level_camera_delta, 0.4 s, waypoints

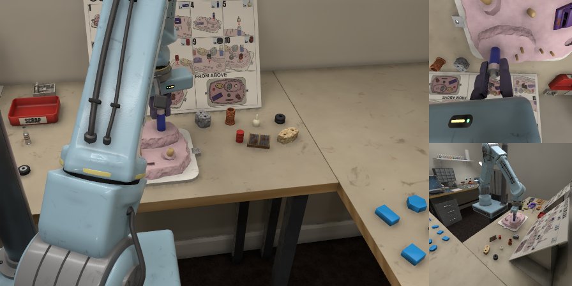R -102 535 791, 0 100 1, -90 0 -43, 19. Camera 631, 3 61 79, 100 -4 0

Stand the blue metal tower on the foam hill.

R500502499499500500511
